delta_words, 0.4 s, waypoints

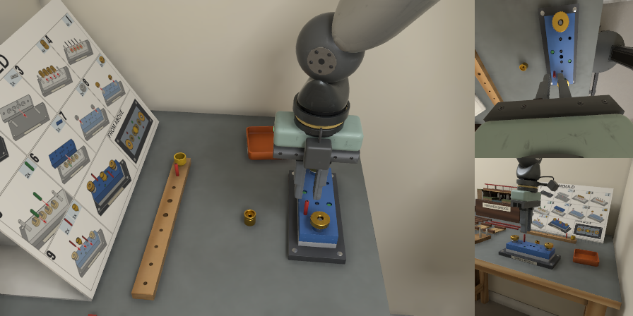R 104 442 455, 0 100 0, 100 0 -10, 16. Base. Camera 532, 0 64 77, 100 0 0

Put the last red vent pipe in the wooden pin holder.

R right 1 down 24 tipaway 0 B500500500
